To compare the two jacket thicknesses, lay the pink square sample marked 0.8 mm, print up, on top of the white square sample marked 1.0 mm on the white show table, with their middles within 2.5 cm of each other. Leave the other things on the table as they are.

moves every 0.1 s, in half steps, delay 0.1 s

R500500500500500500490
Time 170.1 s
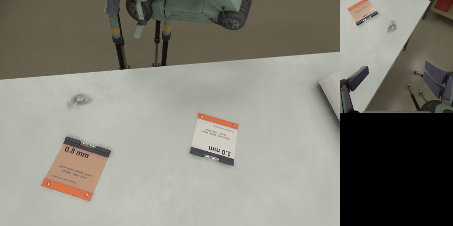C567 R474611370471590468434506575120e565609394

R499502492500494502500e504494515
R496504479502486504481e508480537
R494506467503478506500e505474539
R493508455503470510485
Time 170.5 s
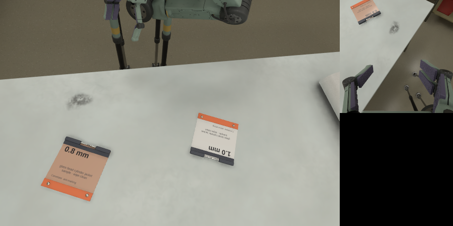C567 R474612365472590466427503568100e566605399

R494508449503466512500
R492510449505466513483
R492510451503466512500
R492510449503464512484
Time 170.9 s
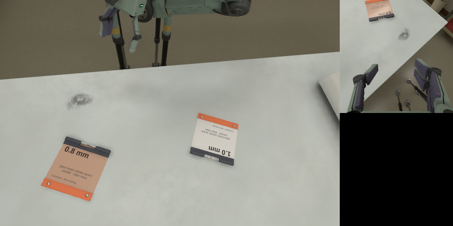C567 R472614354473589462412493547080e565601402

R494510451502466514500
R492510449502466514484
R492512449502466514500
R492512451502466514484e493504473
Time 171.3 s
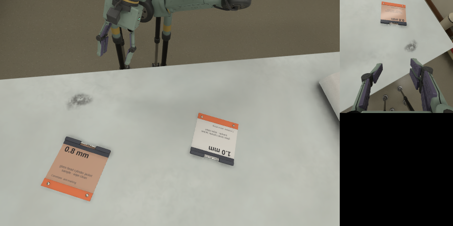C567 R470616343475587458404483522060e563596402

R492512451500466516500e494514463
R492512447500466516485e492508469
R492512451502468516500e491502475
R492512451502468516483e491504473
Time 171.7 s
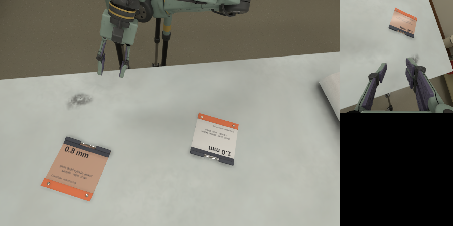C567 R468619332476585453404471497041e561598395

R492514451500468516500e491504475
R492514451500468516500e489508471
R492514453502468516500e491522461
R492516451502468518500e490522463
